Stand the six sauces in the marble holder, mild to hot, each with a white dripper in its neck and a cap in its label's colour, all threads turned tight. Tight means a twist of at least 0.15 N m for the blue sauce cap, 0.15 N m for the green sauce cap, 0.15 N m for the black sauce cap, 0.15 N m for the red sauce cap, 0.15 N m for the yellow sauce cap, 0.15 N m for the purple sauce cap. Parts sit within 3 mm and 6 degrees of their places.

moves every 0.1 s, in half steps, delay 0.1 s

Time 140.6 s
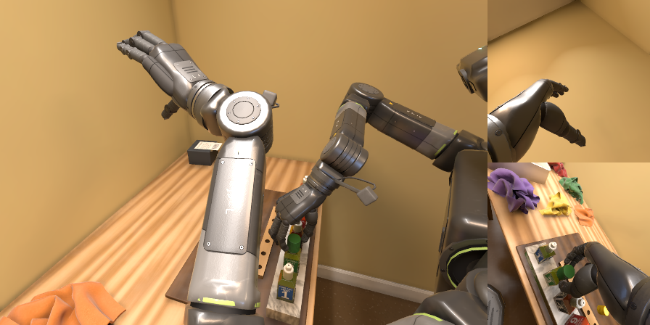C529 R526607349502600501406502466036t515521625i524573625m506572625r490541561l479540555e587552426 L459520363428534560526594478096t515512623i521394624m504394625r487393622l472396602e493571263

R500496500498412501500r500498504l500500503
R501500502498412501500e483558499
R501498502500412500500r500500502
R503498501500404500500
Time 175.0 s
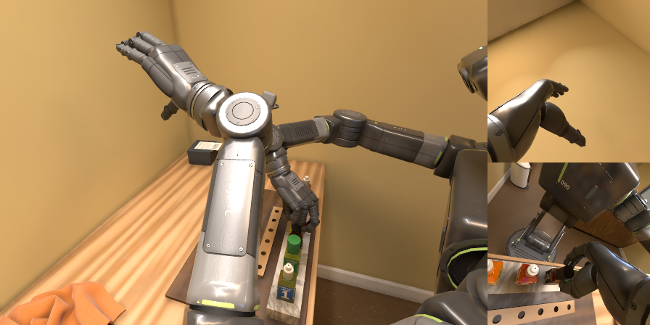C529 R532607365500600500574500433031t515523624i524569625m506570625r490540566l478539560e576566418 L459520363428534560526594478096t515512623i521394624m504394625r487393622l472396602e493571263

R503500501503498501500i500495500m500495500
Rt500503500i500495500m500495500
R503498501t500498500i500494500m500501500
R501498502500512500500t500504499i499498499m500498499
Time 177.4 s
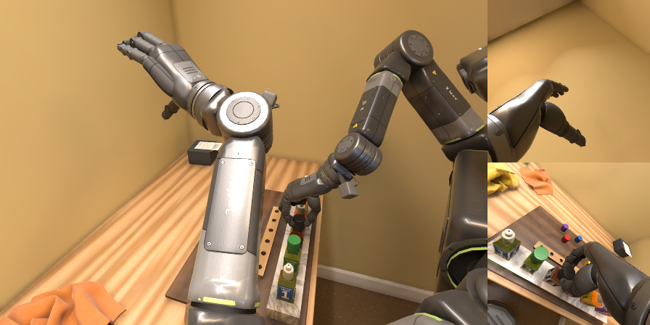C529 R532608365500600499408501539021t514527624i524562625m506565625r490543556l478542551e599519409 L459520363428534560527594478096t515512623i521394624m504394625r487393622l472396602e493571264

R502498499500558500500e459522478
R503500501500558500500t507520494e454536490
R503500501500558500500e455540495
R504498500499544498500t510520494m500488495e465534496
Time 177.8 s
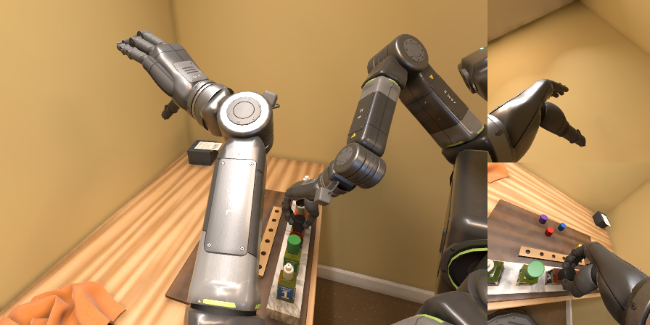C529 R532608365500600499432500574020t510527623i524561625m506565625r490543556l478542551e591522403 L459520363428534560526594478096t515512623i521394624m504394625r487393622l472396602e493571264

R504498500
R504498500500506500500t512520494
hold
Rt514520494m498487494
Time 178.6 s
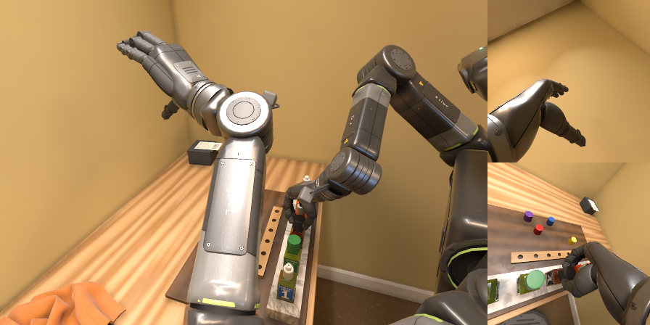C529 R532608365500600499448500585021t510527623i524561624m507566625r490543556l478542551e586526403 L459520363428534560526594478096t515512623i521394624m504394625r487393622l472396602e493571263

Rt500498500i500502500m500502500
Rt501498500i500502500m500502500
Rt502494500i500508500m500506500r500499502l500499501
Rt503494501i500511501m500506500r500498504l500498504
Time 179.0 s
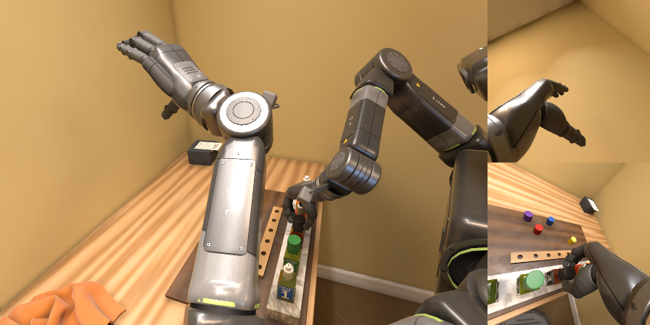C529 R532608365500600499448501586026t509525623i525564625m507569625r490543556l478542551e586528404 L459520363428534560526594478096t515512623i521394624m504394625r487393622l472396602e493571264

Rt504496501i499508501m499505500r500497505l501497504
Rm499502500r500499506l501499505
Rt503499500
Rr500501503l500500503
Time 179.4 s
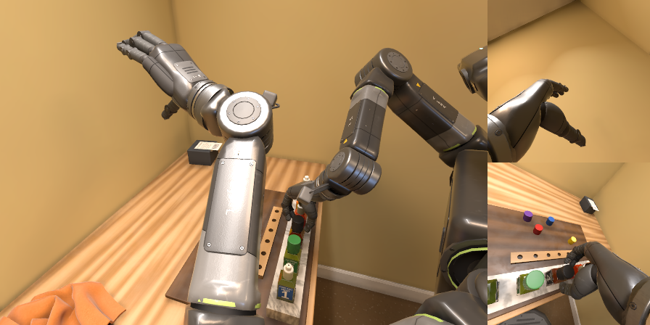C529 R532608365500600499448501586040t513519624i524574626m506575625r490540561l478539555e586528404 L459520363428534560526594478096t515512623i521394624m504394625r487393622l472396602e493571264

Rr500500502
Ri500501500l500500502e496508505
Rr500499501e494514509
R503496501r500499501e491520512
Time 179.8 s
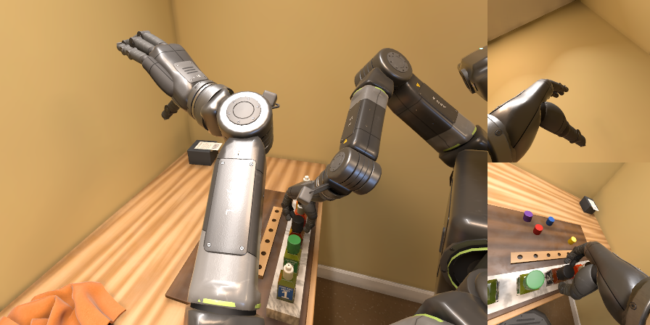C529 R532608365500600499448501586041t515518624i524574626m506575625r490541565l478539558e586528404 L459520363428534560526594478096t515512623i521394624m504394625r487393622l472396602e493571264

R503488501e494518513
R503462501e498518520
R492444502500496500500e497526525
R456450512500482500500e493534527
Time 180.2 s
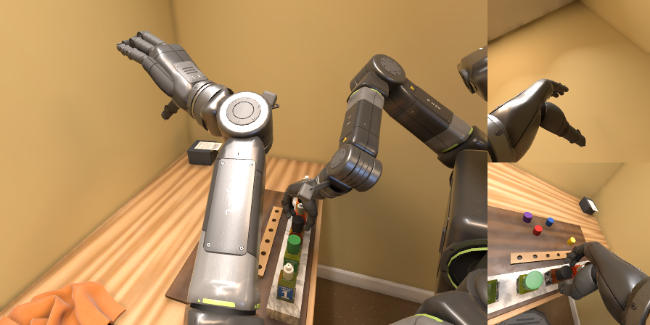C529 R532604365500600499448501586041t515518624i524575626m506575625r490540566l478539559e585532408 L459520363428534560526594478096t515512623i521394624m504394625r487393622l472396602e493571263

R419476525500470500500e488540523
R398512532500462500500e478554518
R392540530500460500500e468590524 Le501500497
R398560529501460502500e465612523
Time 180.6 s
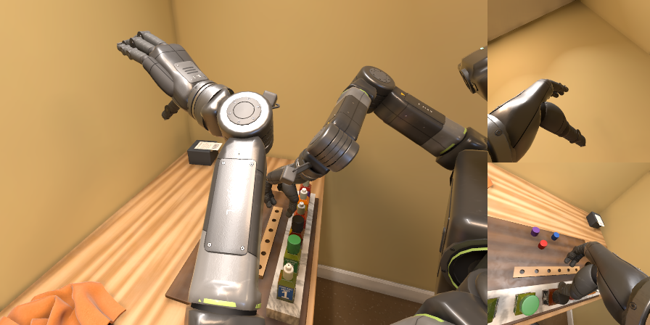C529 R517599369501600499434501575041t515518624i524575626m506575625r490540566l478539559e583540413 L459520363428534560526594478096t515512623i521394624m504394625r487393622l472396602e493571263

R403572528499462503500e467618515
R408578525499466503500e472602500
R420578523500470504500e478578490
R442568516502476503500e484564489
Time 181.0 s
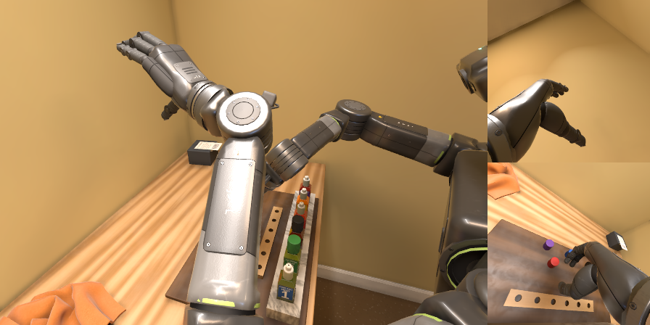C529 R496614375502600499416502555041t515518624i524575626m506575625r490540566l478539559e576562416 L459520363428534560527594478096t515512623i521394624m504394625r487393622l472396602e493571263

R466554509500484504500e489560493
R485530502e492542495
R497510502499498503500
hold
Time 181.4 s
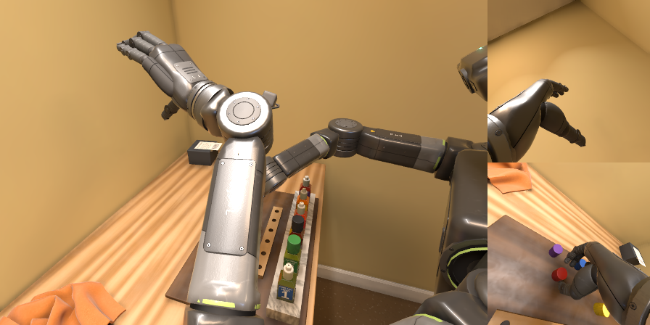C529 R487625378501600499410501544041t515518624i524575626m506575625r490540566l478539559e574574415 L459520363428534560526594478096t515512623i521394624m504394625r487393622l472396602e493571263

hold
hold
R502512499
R501524497
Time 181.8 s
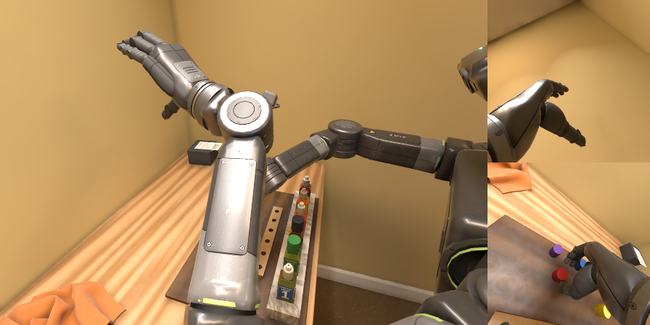C529 R487625378500600499410501544041t515518624i524575626m506575625r490540566l478539559e574574415 L459520363428534560526594478096t515512623i521394624m504394625r487393622l472396602e493570263

R501530497
R502524499t500502501i500496500m500497500
R504514500t500504501i500495500m500495500
R504506500t500501500i500499500m500499500
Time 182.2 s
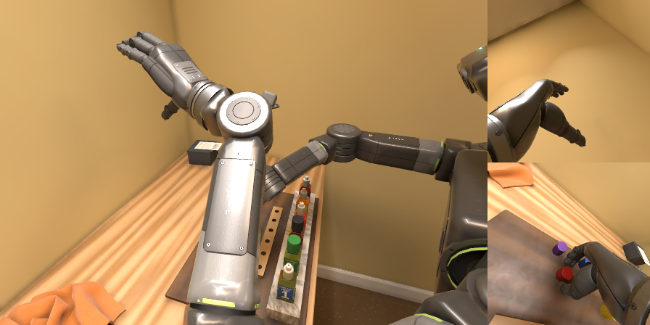C529 R487631378500600499410501544041t515518624i524575626m506575625r490540566l478539559e574577414 L459520363428534560526594478096t515512623i521394624m504394625r487393622l472396602e493571263

R503502501t500506499i500497499m500497499l501500500
Rt500502500i500499500m500499500
hold
hold
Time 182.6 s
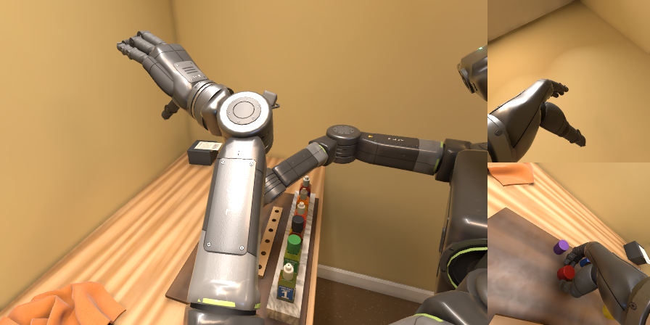C529 R487632378500600499410501544031t515524624i524570625m506570625r490540566l479539559e574578414 L459520363428534560526594478096t515512623i521394624m504394625r487393622l472396602e493571263

hold
Rt500506500i500494500m500495500
hold
Rt500506500i500494500m500495500
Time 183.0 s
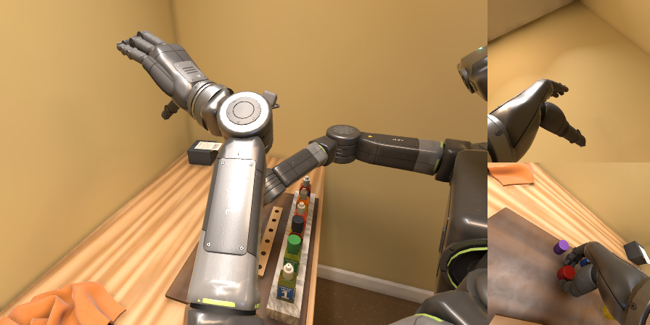C529 R487632377500600499410501544032t515523625i524570626m506570625r490540566l479539559e574578414 L459520363428534560526594478096t515512623i521394624m504394625r487393622l472396602e493571263

Rt500501500i500496500m500499500
Rt500508498i499496499m500496499
Rt501516495i499493497m500493497r500500497l500500497
Ri499494498
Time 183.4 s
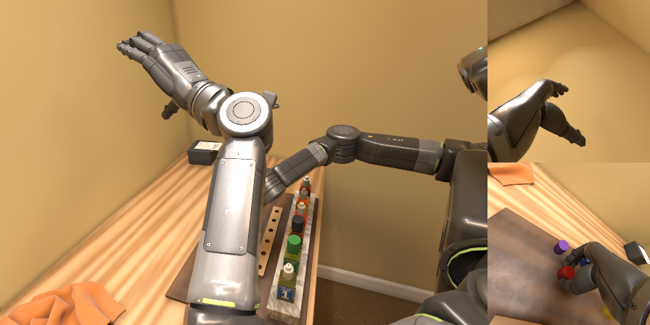C529 R487632377500600499410501544024t515527625i524565626m506567626r490540566l479539559e574578414 L459520363428534560526594478096t515512623i521394624m504394625r487393622l472396602e493571263

R503498501t501514496r500500497
R508486502500490500500r500500497l501500498
R517464501500472500500t501512497l501501498
R533444504500448500500r500500497l500501498
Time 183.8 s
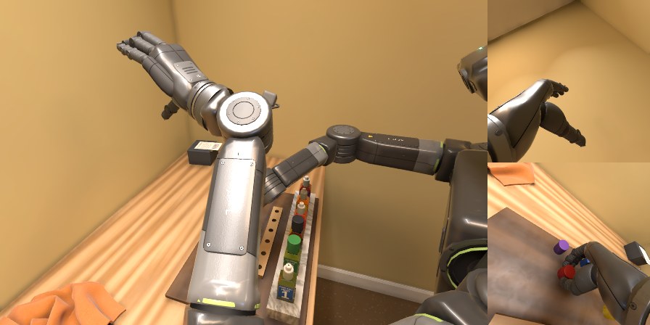C529 R487632377500600499409501542022t515529624i524565626m506567626r491540562l479540556e574578415 L459520363428534560526594478096t515512623i521394624m504394625r487393622l472396602e493571263

R547440504500422500500e551476565
R555442506500406500500t501515496i499492498m500492497r500501497l500500498
R557444505498400501500t502517495m500491496
R558448503498398501500t502518494i498491497m499490496l500501498
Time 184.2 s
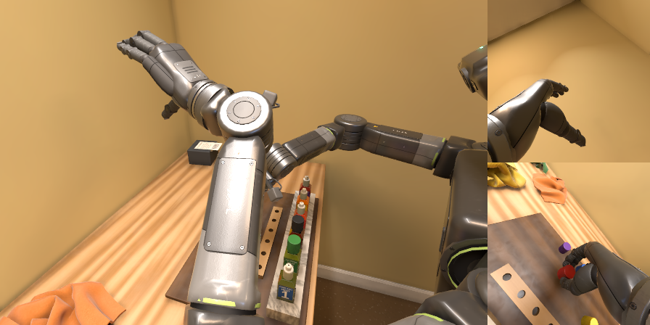C529 R494622378501600500400501501022t515528624i524565626m506567625r491540559l479540554e584573427 L459520363428534560526594478096t515512623i521394624m504394625r487393622l472396602e494570263

R557452505500398500500r499501499
R559454504499398498500r499501499l500501499
R559456504499398498500r499501499
R558458503499396498500
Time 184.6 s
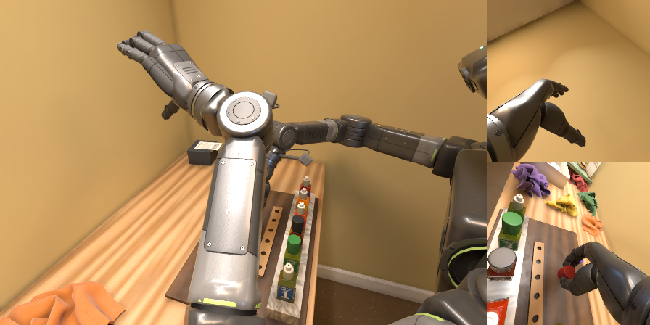C529 R507611379500600501430501428021t515529624i524564625m506566625r490541557l478542552e590576433 L459520363428534560526594478096t515512623i521394624m504394625r487393622l472396602e494570263

R559460502499396498500e470494474
R559460502499398498500r500502499l500500499e467484469
R559462504499398498500e464476463
R560464503499396498500e468452463
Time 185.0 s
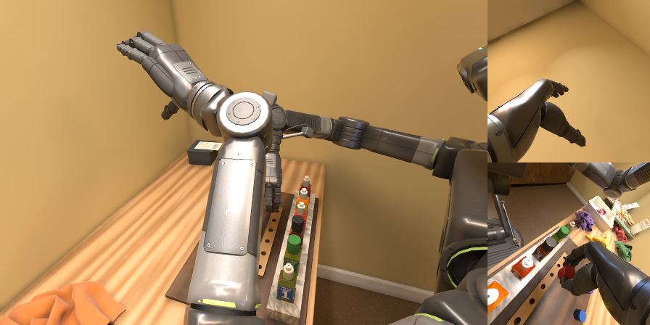C529 R517604380500600501487501401021t515529624i524564625m506566625r490542556l478542551e585576429 L459520363428534560526594478096t515512623i521394624m504394625r487393622l472396602e494571263

R560468503501398497500e478426467
R559468504502398499500e485416467
R559476504502398499500e490422468
R549492503501414497500e492440472
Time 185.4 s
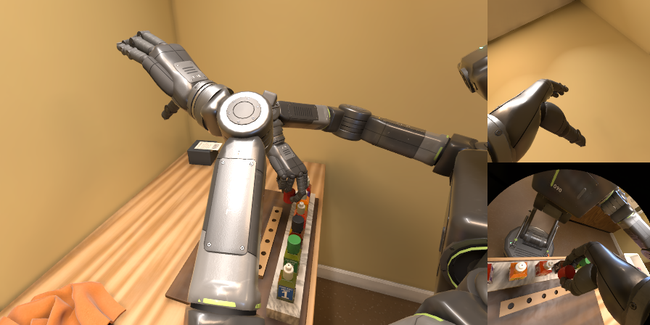C529 R530596381499600501564501423021t515529624i524564625m506566625r490543556l478542551e582563423 L459520363428534560526594478096t515512623i521394624m504394625r487393622l472396602e494570263

R534518503501444497500e497478488
R518526503501472497500e497500495
R510518501501488497500t500515496i499493498m500492497e497500495
R504506500t500512497i499494498m500493498e499492494
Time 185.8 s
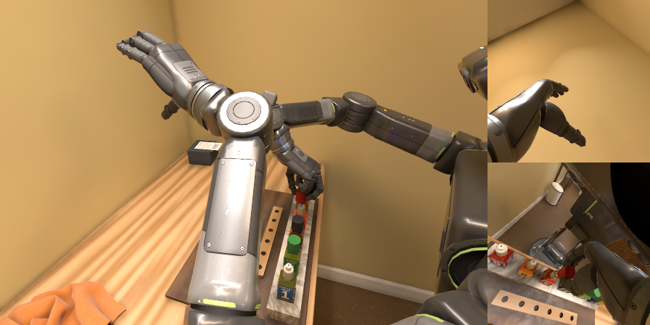C529 R537598381499600500591501458021t515529624i524564625m506566625r490543556l478542551e581556421 L459520363428534560526594478096t515512623i521394624m504394625r487393622l472396602e494570263

Re499488494
hold
R504498500
hold
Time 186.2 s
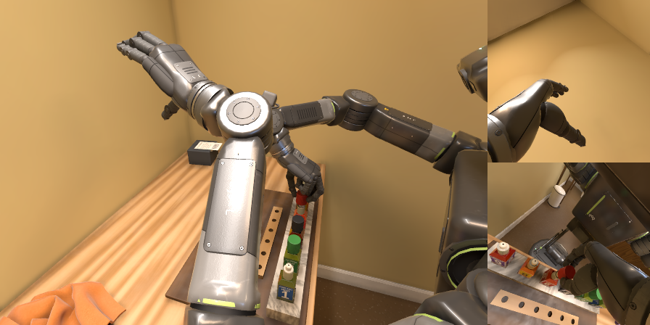C529 R537599381500600501591500460022t515528624i524564625m506566625r490543556l478542551e581554420 L459520363428534560526594478096t515512623i521394624m504394625r487393622l472396602e493571263

hold
hold
R505504504497500502500
R507512508493500504500
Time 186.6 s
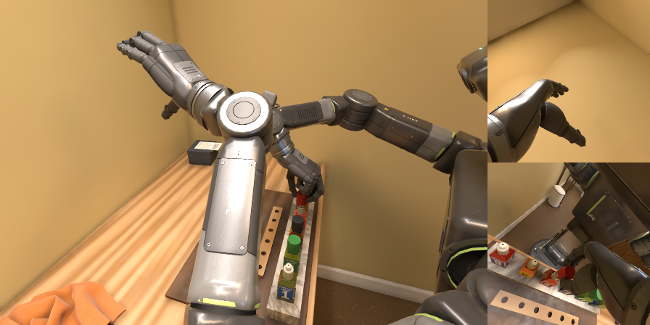C529 R538599381500600501591500460022t515528624i524564625m506566625r490543556l478542551e581554420 L459520363428534560526594478096t515512623i521394624m504394625r487393622l472396602e493571263

R507518508493500504500
R505520504
R503520501
R503520501e497506499
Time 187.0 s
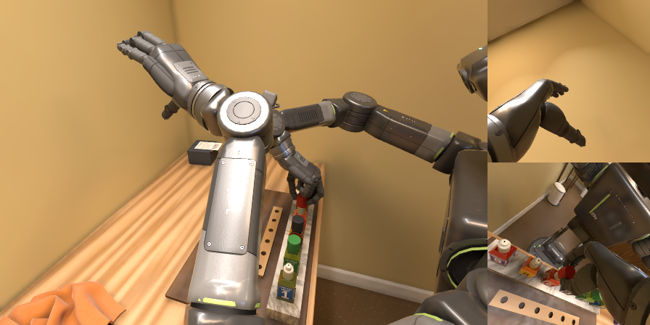C529 R538603382498600497591500460022t515528624i524564625m506566625r490543556l478542551e583557423 L459520363428534560526594478096t515512623i521394624m504394625r487393622l472396602e493571263

R503516501
R503510501
R503506501
Rt501514496
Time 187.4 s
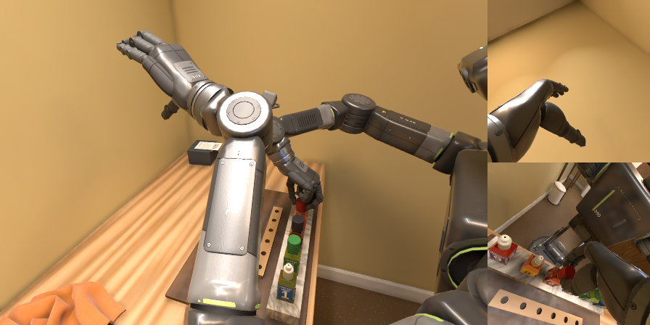C529 R538606382498600497591500460022t515528624i524564625m506566625r490543556l478542551e583558424 L459520363428534560526594478096t515512623i521394624m504394625r487393622l472396602e494570263

Rt501516496i499493499m500492497
Rt502518495i499492498m500491496
hold
R504502500500526500500t501517495i499493498m500492497
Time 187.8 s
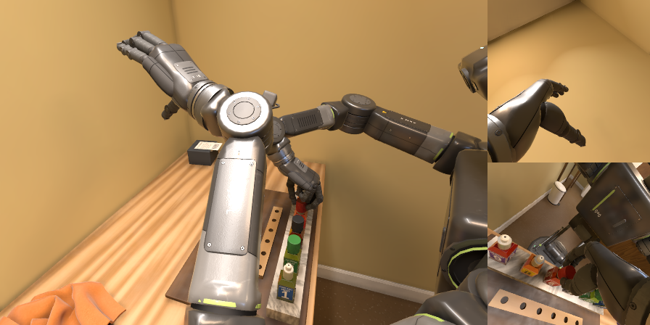C529 R538606382498600497591500460021t515528624i524564625m506566625r490543556l478542551e583558424 L459520363428534560526594478096t515512623i521394624m504394625r487393622l472396602e494571263

R504502500500572500500t501516495e539502542
R504502500500608500500t501515496i499494498m500493498e565492561
R506502499500620500500t502514496
R506502499500624500500e590484565
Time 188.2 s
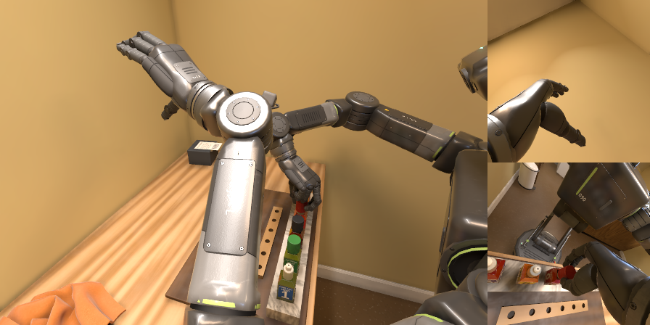C529 R538607382497600498574500433021t514528624i524563625m506566625r490543556l478542551e590558431 L459520363428534560526594478096t515512623i521394624m504394625r487393622l472396602e493571263

R503502498498622501500i499495499e595468553
R503502498498622501500t503513497
R502502499498620501500e586434518
R502502499498612501500
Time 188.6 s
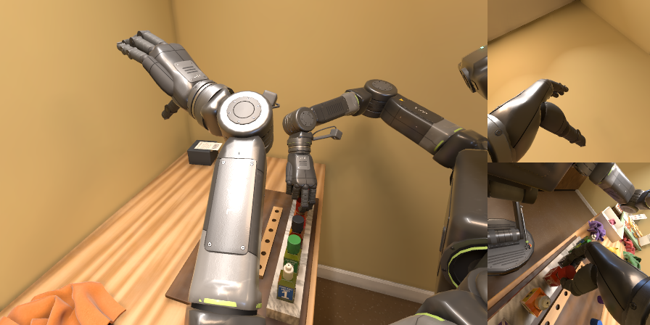C529 R539607382497600502485501401021t514528624i524564625m506566625r490543556l478542551e608551441 L459520363428534560526594478096t515512623i521394624m504394625r487393622l472396602e494570263

R501502497499602503500e546388460
R502502496499590503500
R502502496500578500500e507358388
R503502498500566500500
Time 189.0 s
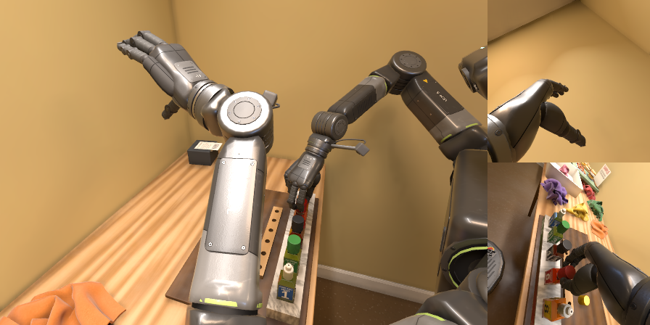C529 R538607381498600503422500437022t515528624i524564625m506566625r490543556l478542551e618529434 L460520363428534560526594478096t515512623i521394624m504394625r487393622l472396602e494571263

R502502499500558500500
R503502501500556500500
R504502502500552500500e478436329
R504502502502538499500e485468385
